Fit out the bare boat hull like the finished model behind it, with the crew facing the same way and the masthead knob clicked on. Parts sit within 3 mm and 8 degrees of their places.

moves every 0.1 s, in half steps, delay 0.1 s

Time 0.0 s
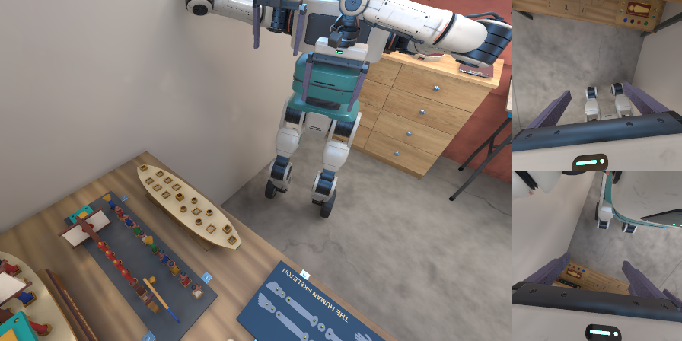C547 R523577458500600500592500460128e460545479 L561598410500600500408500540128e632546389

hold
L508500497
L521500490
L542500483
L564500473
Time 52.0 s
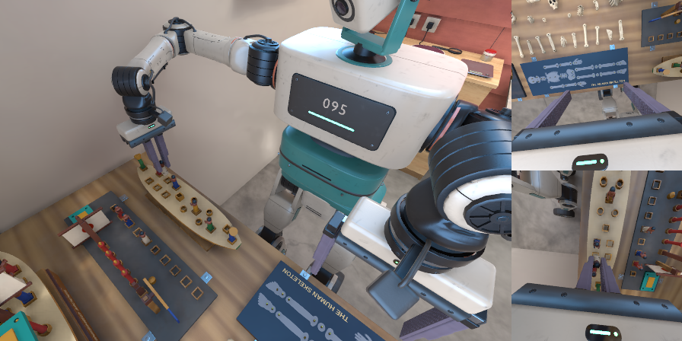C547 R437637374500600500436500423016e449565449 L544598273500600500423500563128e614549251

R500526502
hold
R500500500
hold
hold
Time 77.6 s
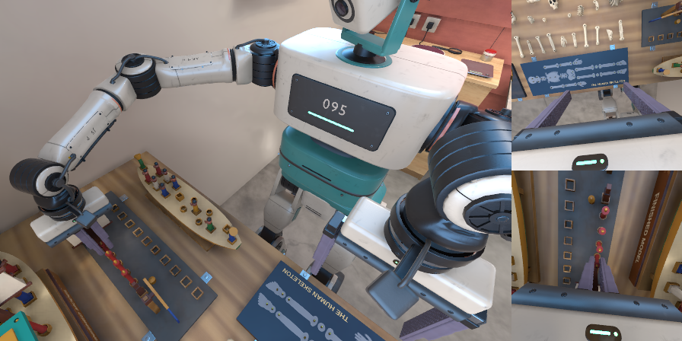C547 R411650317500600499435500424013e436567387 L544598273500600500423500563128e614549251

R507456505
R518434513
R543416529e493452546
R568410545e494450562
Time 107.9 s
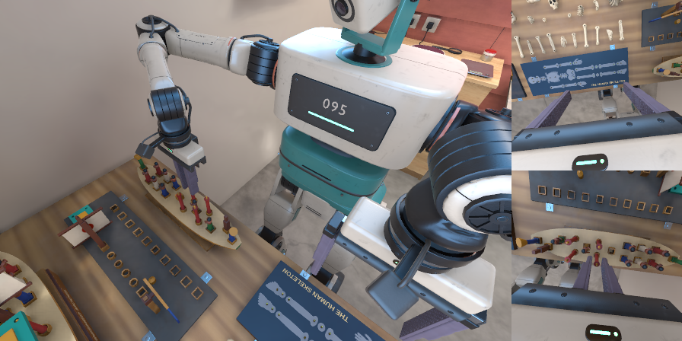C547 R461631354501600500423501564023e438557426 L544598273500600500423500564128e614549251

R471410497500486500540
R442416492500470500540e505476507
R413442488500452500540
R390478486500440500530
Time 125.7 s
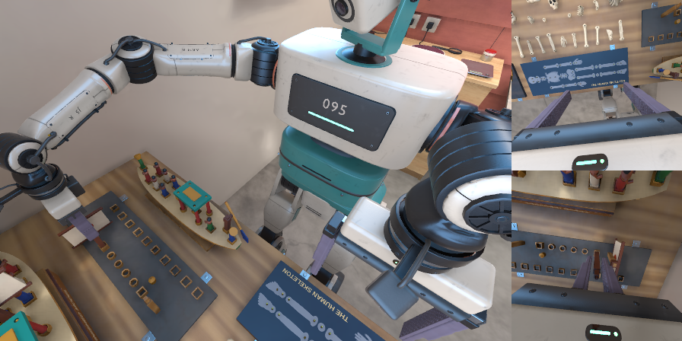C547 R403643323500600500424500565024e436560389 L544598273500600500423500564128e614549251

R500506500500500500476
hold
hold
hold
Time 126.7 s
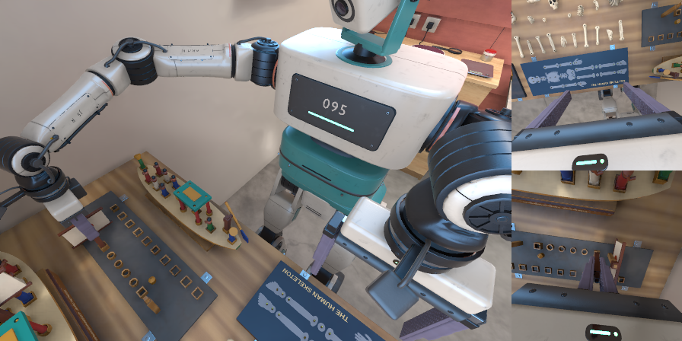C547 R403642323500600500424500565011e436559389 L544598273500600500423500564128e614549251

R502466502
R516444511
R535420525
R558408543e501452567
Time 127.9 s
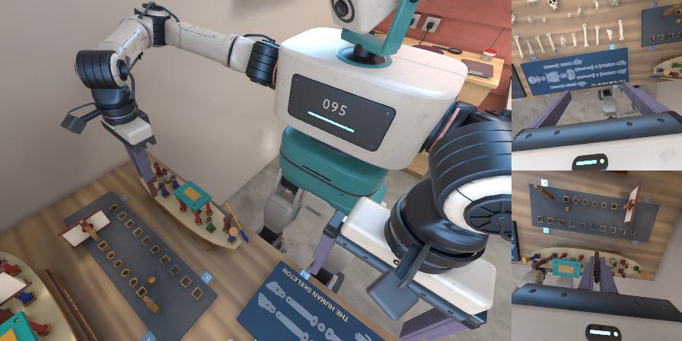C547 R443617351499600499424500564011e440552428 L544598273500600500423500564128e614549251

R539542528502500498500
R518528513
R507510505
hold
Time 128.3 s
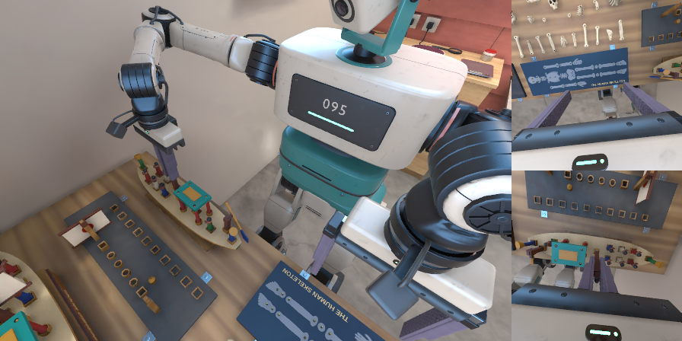C547 R450624357500600500423500564011e440555431 L544598273500600500423500563128e614549251

R500500500
hold
R500504498
R500510498
R500516500
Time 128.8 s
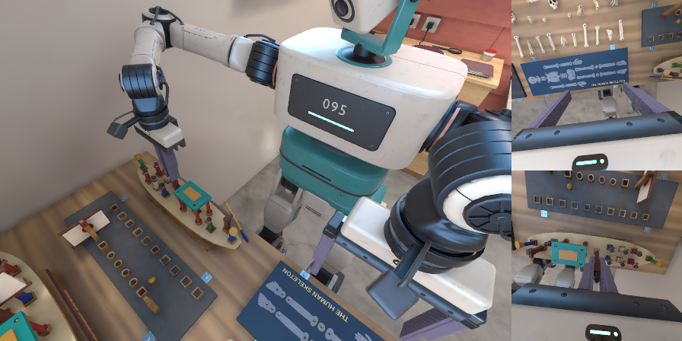C547 R450625356500600500423500564011e440555431 L544598273500600500423500563128e614549251

R500518500
R500520500500500502500
R500522500
R500516500500500502500
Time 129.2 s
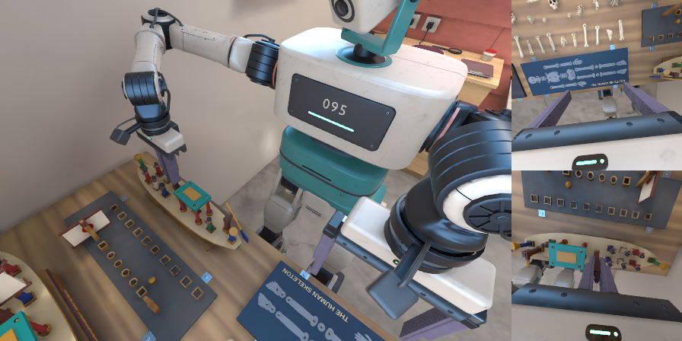C547 R450628356499600500423499564011e440556430 L544598273500600500423500564128e614549251

R500508500
hold
hold
R498502500500500500510
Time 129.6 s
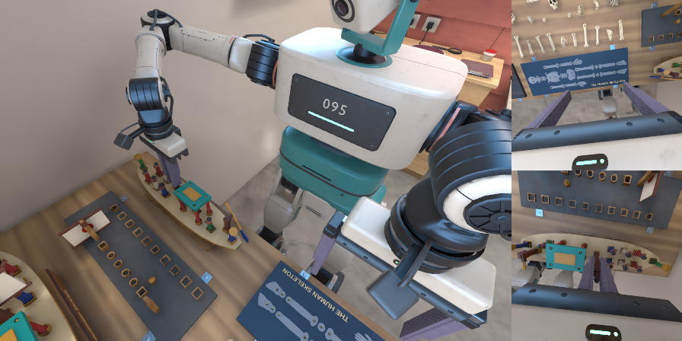C547 R450630356499600500423499564011e440556430 L544598273500600500423500564128e614549251

hold
hold
hold
R500496500
R502480500
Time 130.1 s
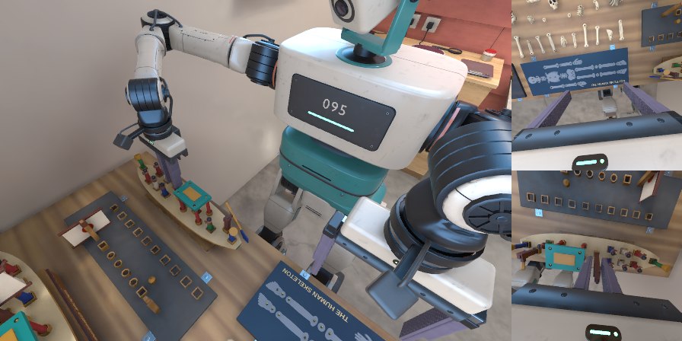C547 R450630357499600501423499564021e440556430 L544598273500600500423500564128e614549251

R500458500
R498432500
R496414499500500500513
R483416493e502468489
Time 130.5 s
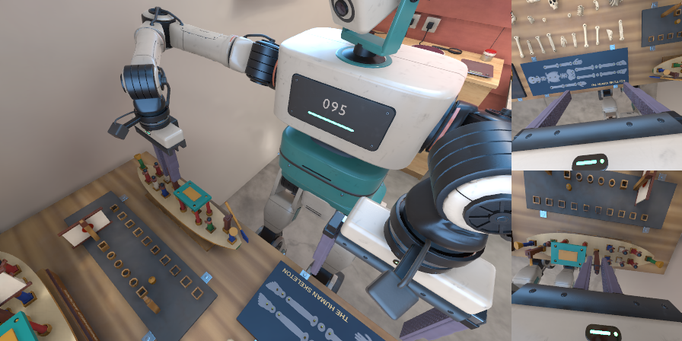C547 R450619356498600500423499564021e440553431 L544598273500600500423500564128e614549251

R462430482
R432460467
R405490455
R392522449
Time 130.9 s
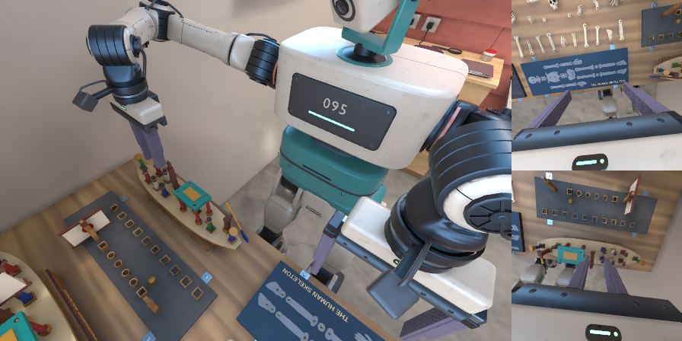C547 R439606351499600500423499564034e439548424 L544598273500600500423500564128e614549251

R390546448500500500500
R389570446e486510431
R389588446498500500500e490514427
R390594448
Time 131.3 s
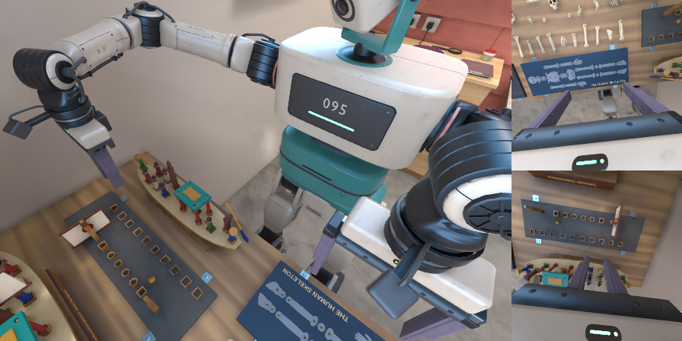C547 R415617340501600501423500564034e436550409 L544598273500600500423500563128e614549251

R399592452
R423576464
R452554478
R476528490
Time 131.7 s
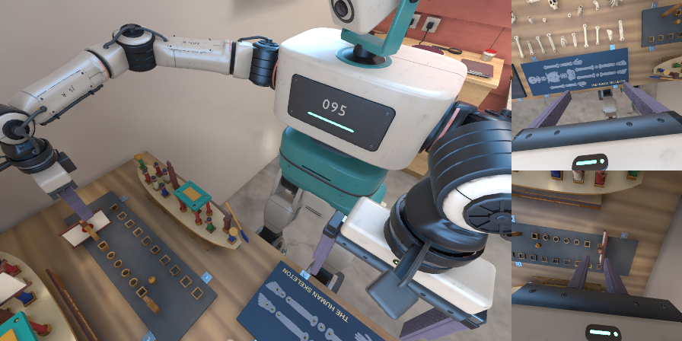C547 R396635331501600501423501564034e436558393 L544598273500600500423500564128e613549251

R491510497498500502500
hold
R500502500
R500504500
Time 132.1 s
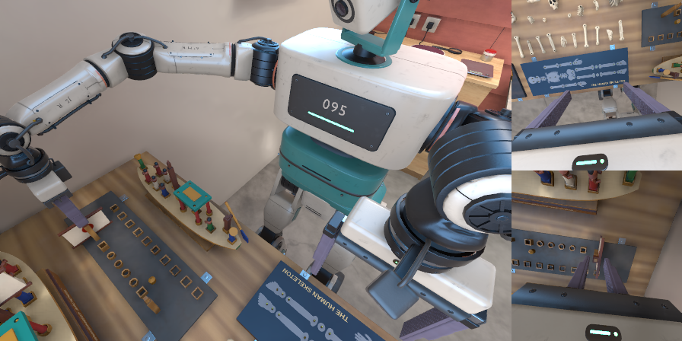C547 R394637330500600500423500564034e436558392 L544598273500600500423500564128e613549251

R500514500
R500526500
R500532500
R500532500
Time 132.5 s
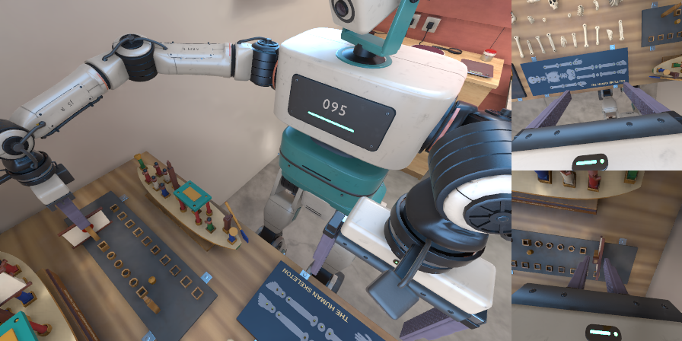C547 R394641330500600500423500564034e435560392 L544598273500600500423500564128e613549251

R500520500
R500506498500498500466
R500502500
hold
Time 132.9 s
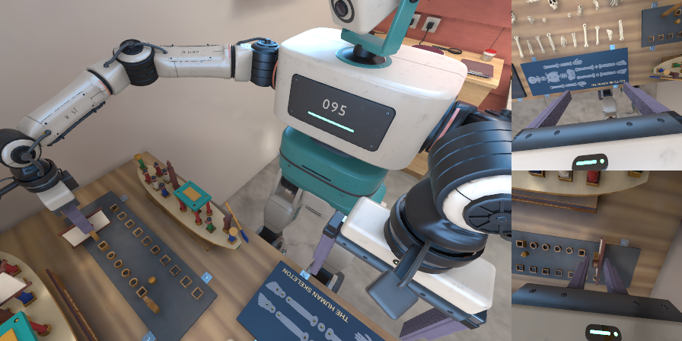C547 R394644330500600500423500564034e436562391 L544598273500600500423500564128e613549251

hold
hold
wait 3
R500496498
R500488498
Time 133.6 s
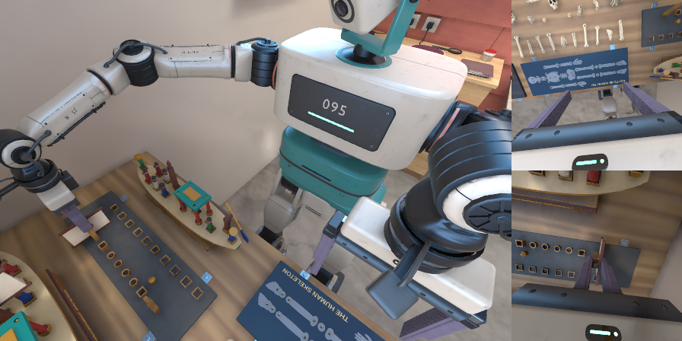C547 R394645330500600500423500564020e435562391 L544598273500600500423500564128e613549251

R500480500
R500474500
R500466500
R500446500
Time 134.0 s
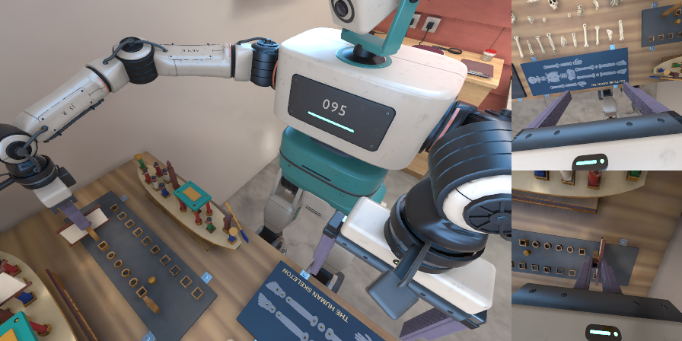C547 R394639330500600500423500564020e436559392 L544598273500600500423500563128e614549251

R500424500
R502408502
R509404505
R531402515
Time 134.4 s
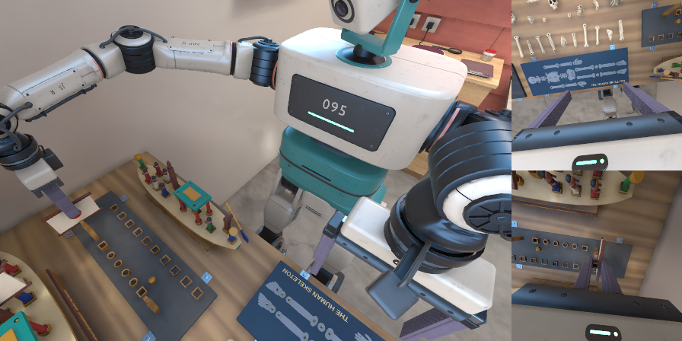C547 R394623331500600500423500564020e436552394 L544598273500600500423500563128e613549251

R556404529e505452556
R578414542500500500500
R595430549
R604460551
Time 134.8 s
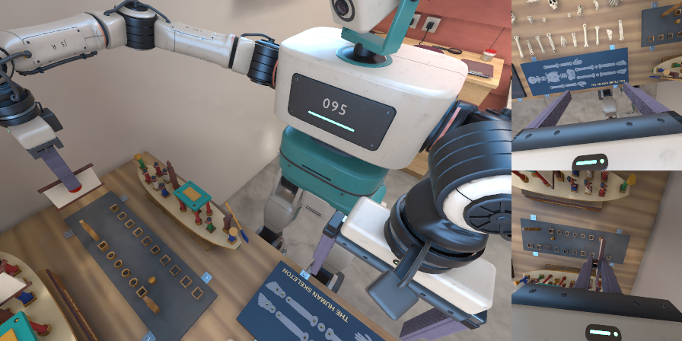C547 R408603337499600499423500564020e438544409 L544598273500600500423500564128e614549251

R604486551
R604500551
R604504551
R602518550e511514551
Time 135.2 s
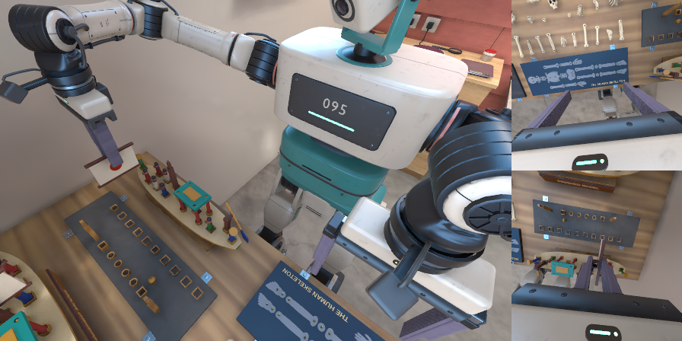C547 R431599348499600499423500564020e439546424 L544598273500600500423500564128e614549251

R593532545
R568542533
R544544521
R522528509
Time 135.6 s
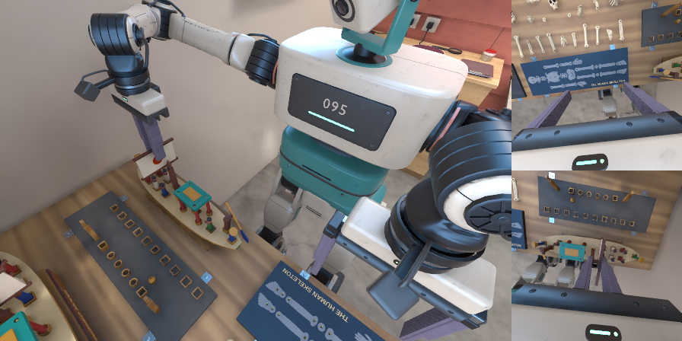C547 R448606357499600499423500564020e441550431 L544598273500600500423500563128e614549251

hold
R502502500
hold
hold
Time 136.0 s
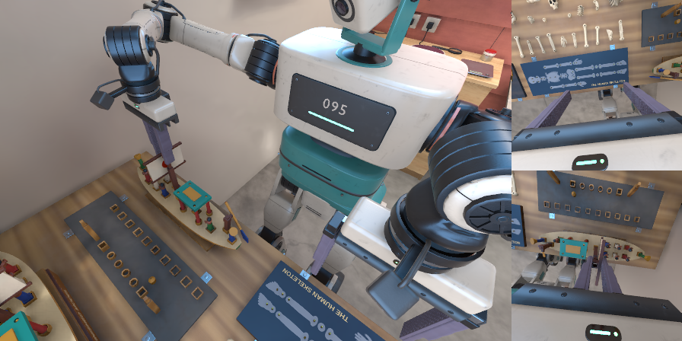C547 R450608357500600500423500564020e441551432 L544598273500600500423500563128e614549251

hold
R500504500
R498510498502500502500
R498516498
R500518498
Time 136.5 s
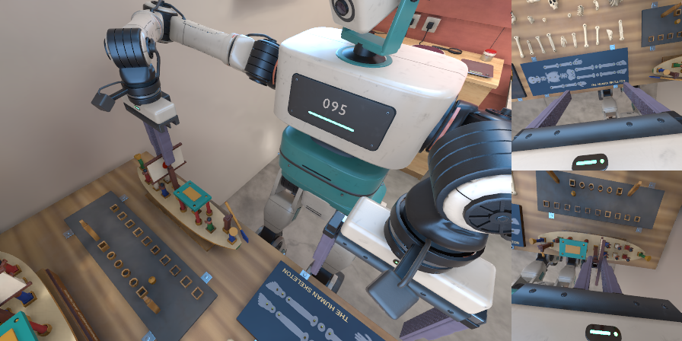C547 R449610357499600501423499564020e441551431 L544598273500600500423500564128e614549251

R500518500
R500518500
R500518500
R500518500
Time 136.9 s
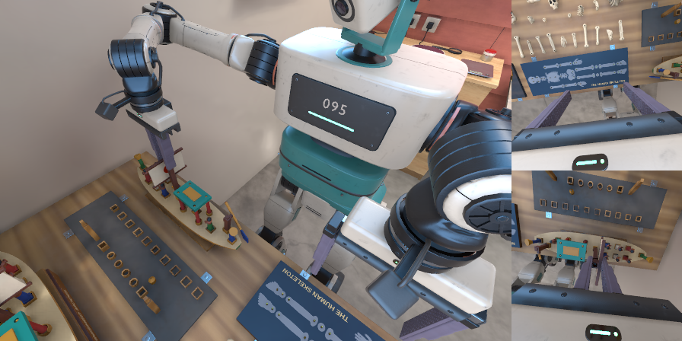C547 R449614357499600501423499564020e441552431 L544598273500600500423500564128e614549251

R500514500498500498500
R500510500497500496500
hold
hold
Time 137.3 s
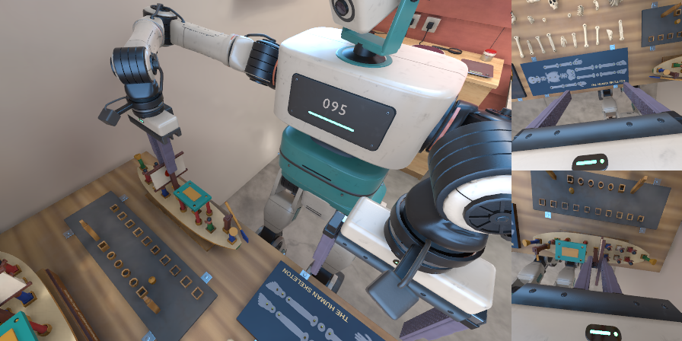C547 R449617357501600499423501564020e441554432 L544598273500600500423500564128e614549251

hold
R500500500500500500510
hold
hold
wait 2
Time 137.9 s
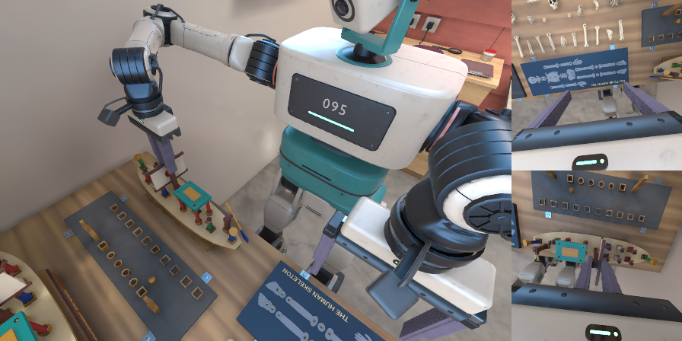C547 R449617357501600499423501564030e441554432 L544598273500600500423500563128e614549251

hold
R500490500
R502472500
R501462494
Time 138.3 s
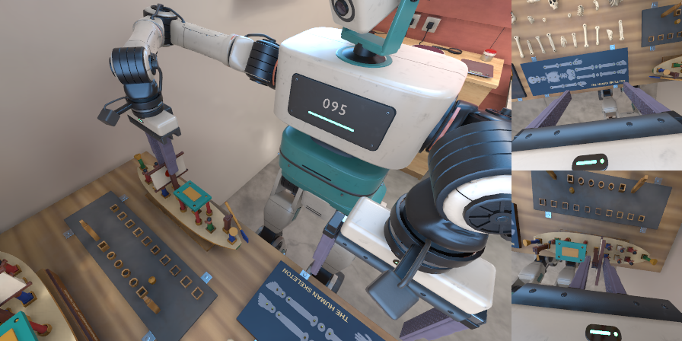C547 R449615357501600499423501564030e441553432 L544598273500600500423500563128e614549251

R497462484
R494478463e494470463
R490504431
R490536404500502500500
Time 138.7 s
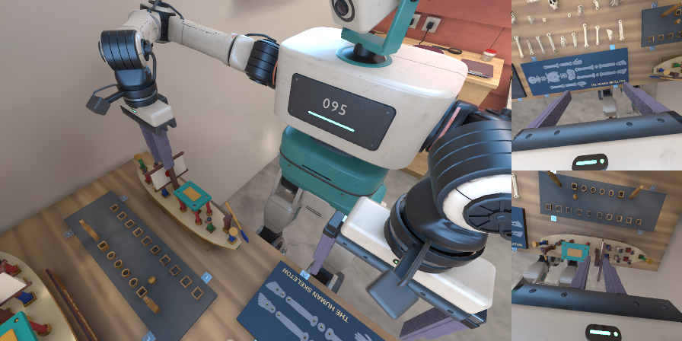C547 R449609351501600499423501564030e439547423 L544598273500600500423500564128e614549251

R488566391
R487584385
R484592383
R484594383498500502500e507526375
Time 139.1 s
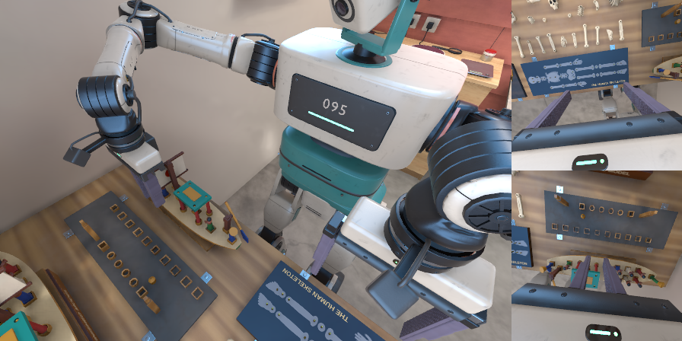C547 R446623327501600501423501564030e436548397 L544598273500600500423500564128e613549251

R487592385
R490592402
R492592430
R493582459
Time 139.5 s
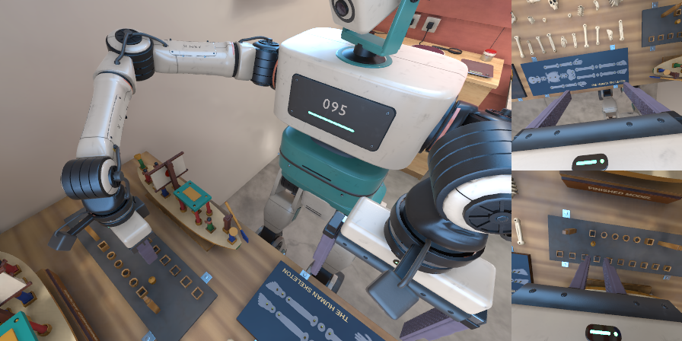C547 R443644304501600501424500564030e440558375 L544598273500600500423500564128e613549251

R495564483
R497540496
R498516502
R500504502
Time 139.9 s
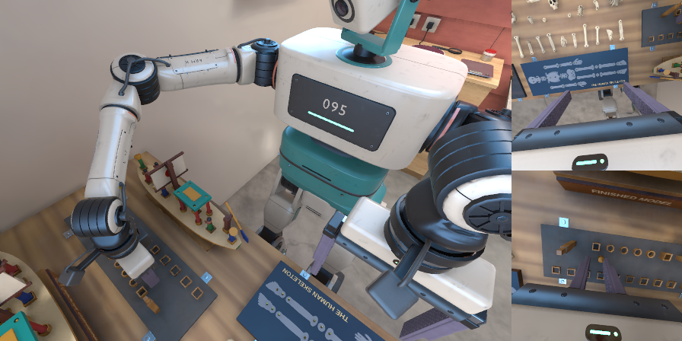C547 R442655301500600500423500564030e441563372 L544598273500600500423500564128e614549251

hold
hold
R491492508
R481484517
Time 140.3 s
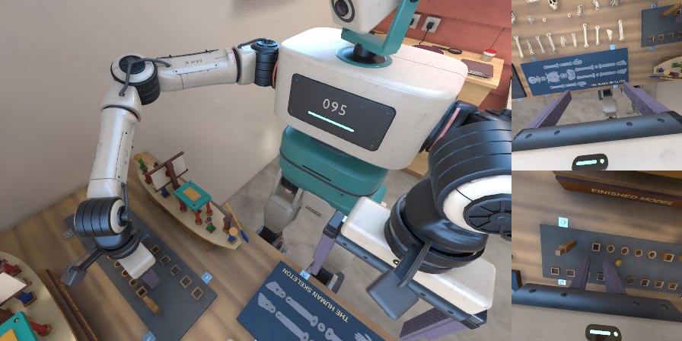C547 R442655301500600500423500564030e441562373 L544598273500600500423500563128e614549251

R467486530
R456496538
R461508533
R475516522
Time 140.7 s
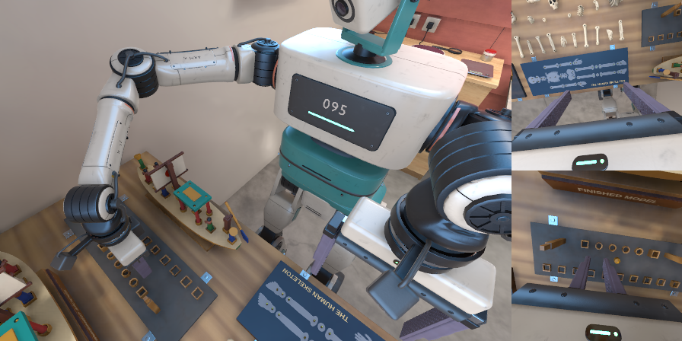C547 R434653308500600500424500564030e438562380 L544598273500600500423500564128e614549251

R490512512
hold
R500502500
hold
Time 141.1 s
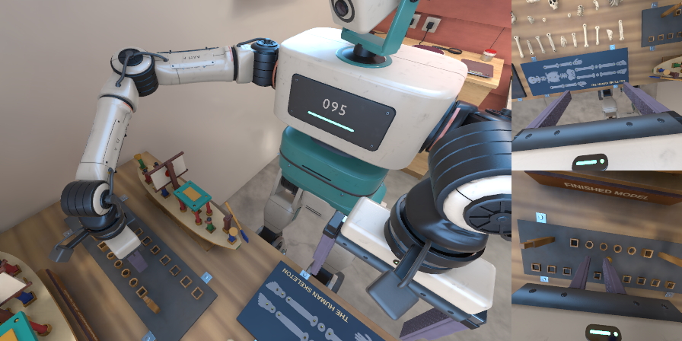C547 R432655310500600500423500564030e438563381 L544598273500600500423500563128e614549251

R498498502
R488490510
R475486518
R471498521500502502500
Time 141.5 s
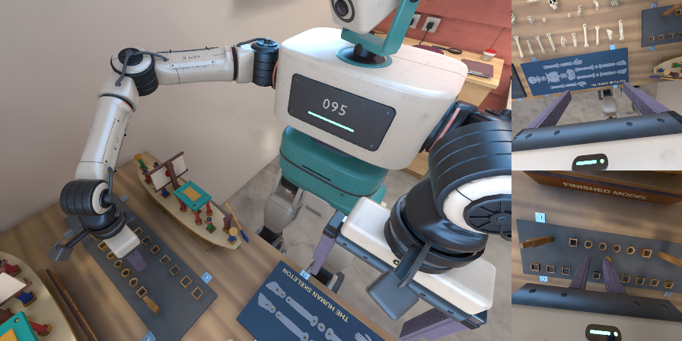C547 R430654312500600500424500564030e437562383 L544598273500600500423500564128e614549251

R473512521e497496509
R484512513e499496504
R494502503e499502504
hold
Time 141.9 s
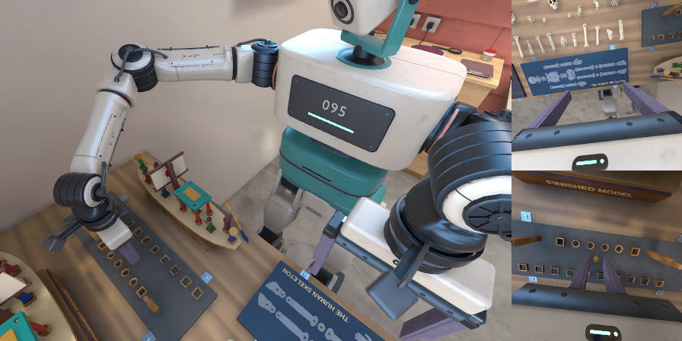C547 R426655315499600500424500565030e437562385 L544598273500600500423500564128e614549251

hold
R500510500500498500500
R502522500
R502528500
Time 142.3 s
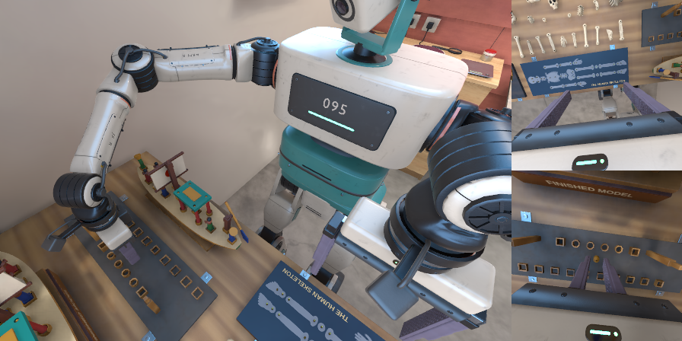C547 R426657315499600500423500564030e437563384 L544598273500600500423500564128e614549251

R500526500
R500516500
R500506500500500500469
hold
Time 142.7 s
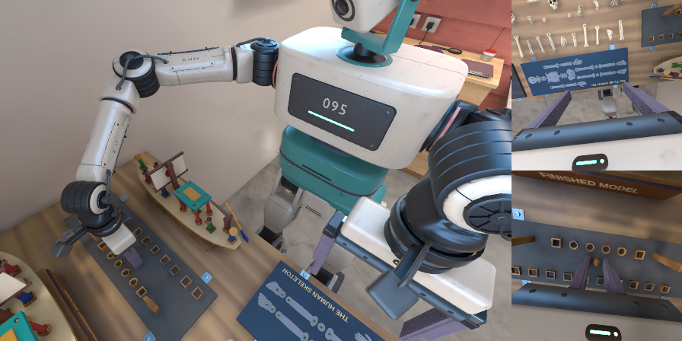C547 R426662315499600500423500564030e437565384 L544598273500600500423500563128e614549251

hold
hold
hold
hold
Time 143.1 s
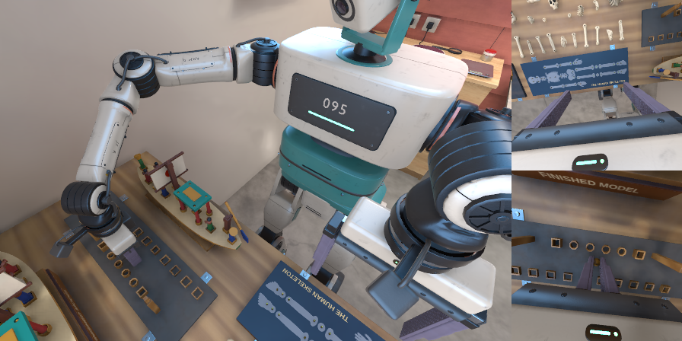C547 R426662315499600500423499564015e437565384 L544598273500600500423500563128e614549251

R500498500
R500482500
R500458502
R505430507
R511410516
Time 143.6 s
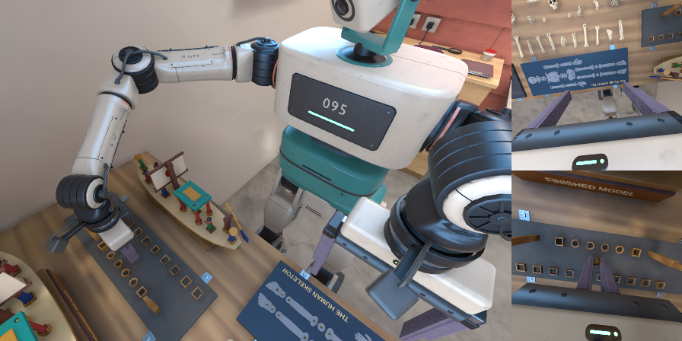C547 R426653316499600500423500564015e436561386 L544598273500600500423500564128e614549251

R518402535
R527400552502500498500e498448559
R537400565
R543400574
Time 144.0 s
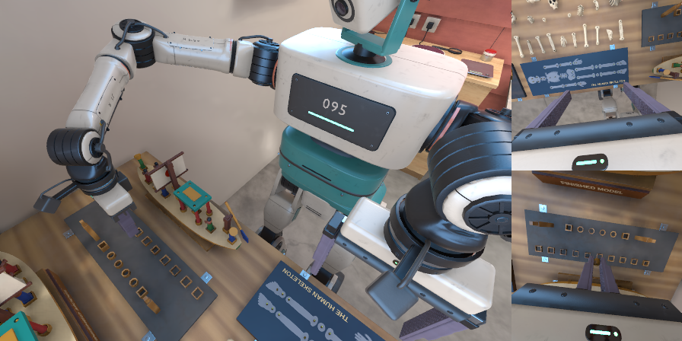C547 R432631326499600499423500564015e436550400 L544598273500600500423500564128e614549251

R545400578
R545402578
R544408578
R543418576
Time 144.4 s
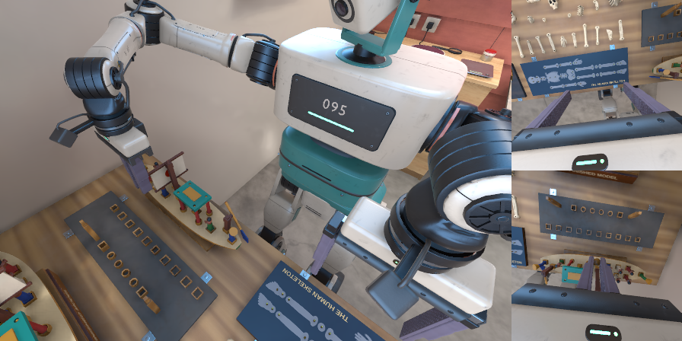C547 R442609343499600499423500564015e438546418 L544598273500600500423500564128e614549251

R540448568
R532482557
R523512541
R514528524
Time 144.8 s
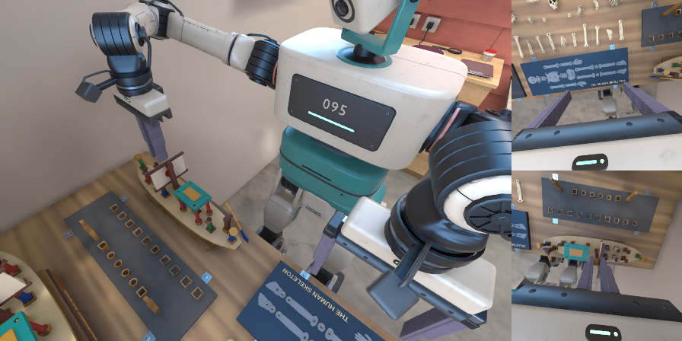C547 R449603355500600500423500564015e441549429 L544598273500600500423500564128e614549251

R506522511
R503508504
hold
hold
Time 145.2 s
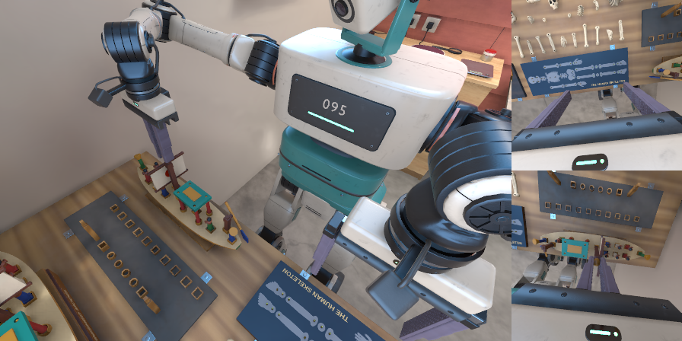C547 R450606357500600500423500564015e441550430 L544598273500600500423500563128e614549251

R500504500
R498510500
R498514500e501500504
R500516500e500500502
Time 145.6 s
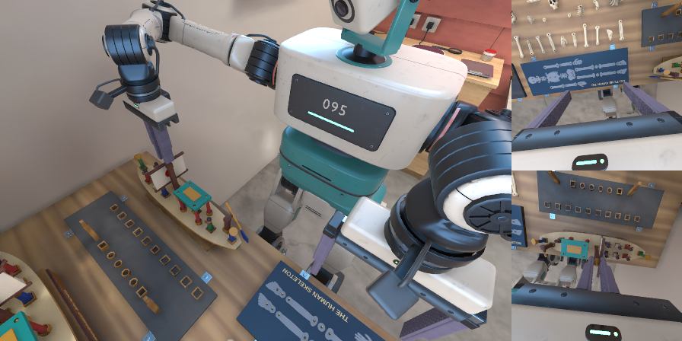C547 R450608357500600500423500564015e441550431 L544598273500600500423500564128e614549251

R500512500e500500502
R500510500
R500512500
hold
R500512502502500498500
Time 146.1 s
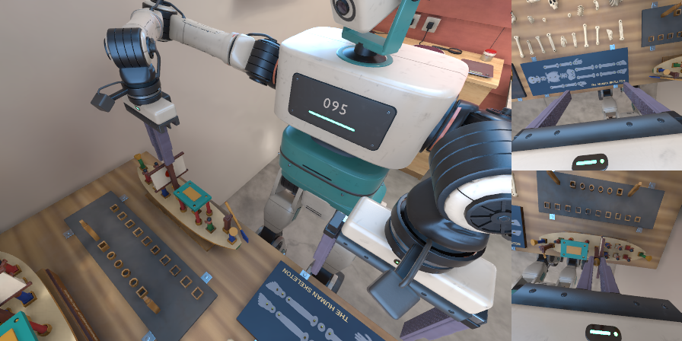C547 R450609356500600500423500564015e441550431 L544598273500600500423500564128e614549251

hold
hold
R500506502
R500502502
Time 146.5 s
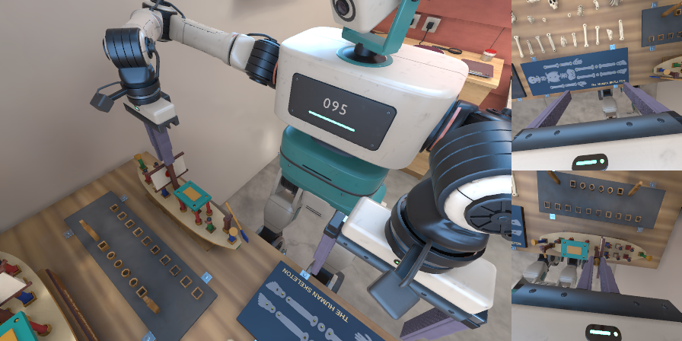C547 R450609356501600500423500564015e441550431 L544598273500600500423500563128e614549251

R498496500
R500492500
R500488500
R500488500
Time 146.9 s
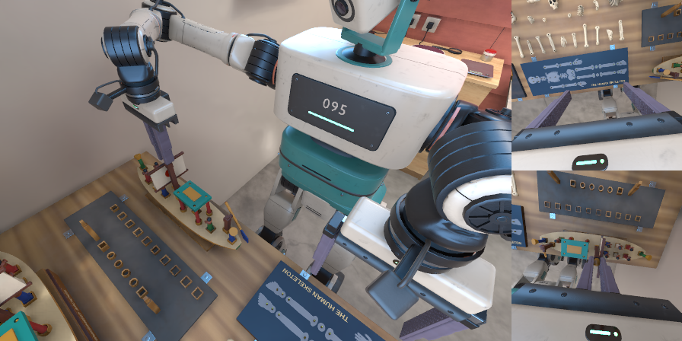C547 R450607357501600500423500564015e441550430 L544598273500600500423500563128e614549251

hold
hold
hold
R500506500
R500510502
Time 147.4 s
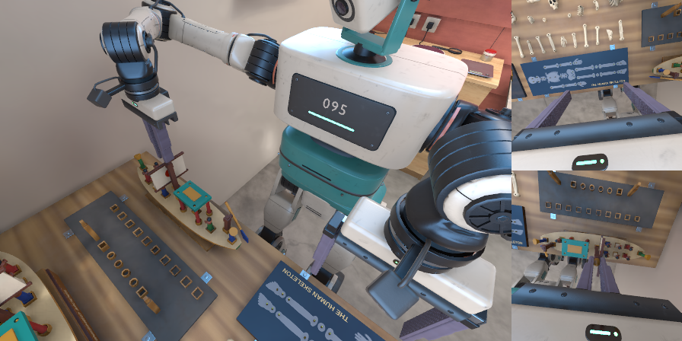C547 R450607357501600500423500564015e441549430 L544598273500600500423500564128e614549251

R500514502
R500516500
R500514500
R500508500498500500500
